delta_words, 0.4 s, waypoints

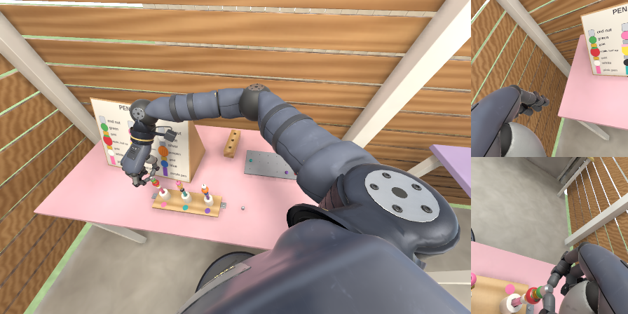R -289 466 274, 1 100 1, -48 1 -88, 1, tips 17 34 106, 19 57 107, 7 44 68, -10 40 60, -21 40 55. L -514 183 53, 0 100 0, 56 0 -83, 96, tips 15 12 123, 21 -106 124, 4 -106 125, -13 -107 122, -28 -104 102. Base. Head -34 52. Camera 624, 0 79 62, 100 0 0

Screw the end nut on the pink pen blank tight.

R right 2 away 1 cw 38 tipleft 1 close 1t502509496i502491496m500500496r500501497l500501497 L right 0 B500500500
